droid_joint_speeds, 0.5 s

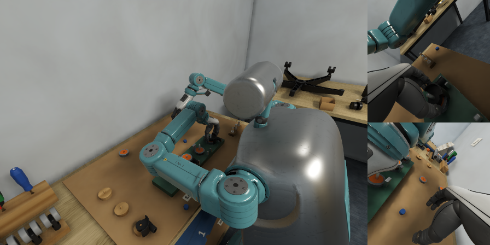R joints 100 40 -55 95 95 -83 -19, 597 -137 120, 0 0 -100, 30 95 0, 68, tips 15 5 125, 22 88 125, 4 88 125. L joints 104 0 -76 96 86 -68 -5, 437 -157 62, 0 0 -100, 14 99 0, 46, tips 15 -15 125, 22 -76 126, 4 -75 125. Torso joints 73. Base. Camera 79 534 630, 52 -67 -53, -81 -59 -4

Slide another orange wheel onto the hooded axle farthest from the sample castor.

[0.01, 0.00, 0.00, 0.00, 0.00, -0.01, 0.01, 0.29, 0.000, 0.000, 0.000, 0.000, 0.000, 0.000, 0.000, 0.000, 0.000, 0.16, 0.18, 0.17, 0.19, 0.20, -0.14, 0.06, 0.31, 0.000, 0.013, 0.000, 0.000, -0.016, 0.000, 0.000, -0.018, 0.000, -0.003, 0.000, 0.000, 0.000]
